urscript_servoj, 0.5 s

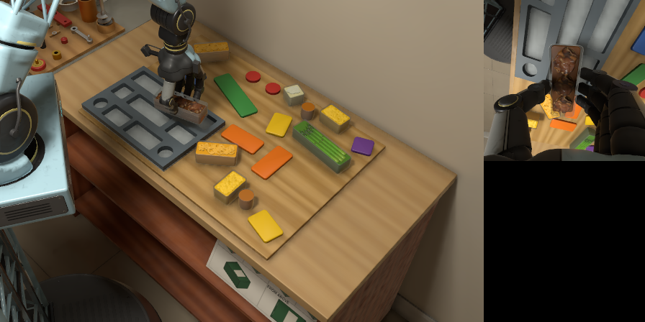R joints -40 38 -3 125 7 17 -16, 470 318 143, 0 0 -100, 68 74 0, 48, tips 0 -37 176, 30 34 178, 0 34 178, -30 34 178. Torso joints 642. Base. Camera 280 -861 1243, 20 63 -75, 96 -28 2
servoj([-0.7055, 0.6666, -0.0540, 2.1790, 0.1138, 0.2975, -0.2729])
rq_move(175)
set_thumb([0.000, -0.037, 0.176])
set_index([0.030, 0.034, 0.178])
set_middle([0.000, 0.034, 0.178])
set_ring([-0.030, 0.034, 0.178])
set_torso([0.642])
set_base([0.000, 0.000, 0.0000])

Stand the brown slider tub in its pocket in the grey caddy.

servoj([-0.9829, 0.7220, -0.1135, 2.1462, 0.2723, 0.2828, 0.0764])
rq_move(200)
set_thumb([0.000, -0.027, 0.174])
set_index([0.030, 0.029, 0.177])
set_middle([0.000, 0.029, 0.177])
set_ring([-0.030, 0.029, 0.177])
set_base([0.000, 0.000, -0.0001])
